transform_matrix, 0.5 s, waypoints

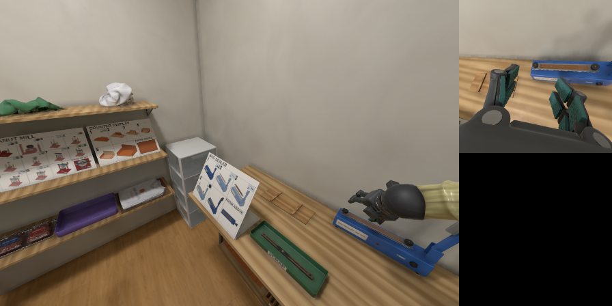R 769 -188 248, 70 4 -71, -35 -85 -40, 70. Camera 130 45 687, 78 45 -43, 50 -87 0
matrix: 0.615 -0.353 0.705 0.769 -0.529 -0.848 0.037 -0.188 0.584 -0.396 -0.708 0.248; gripper: 0.070

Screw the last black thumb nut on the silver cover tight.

done
